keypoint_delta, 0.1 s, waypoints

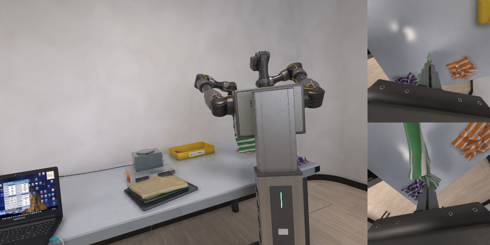R 585 253 1627, 0 100 -1, 16 1 99, 2. L 376 252 1662, 0 100 -1, 16 1 99, 3. Base. Camera 545, -1 12 99, 99 11 0

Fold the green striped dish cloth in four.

R500499498501500506500500497 L501499498500500505498500496 B512500528
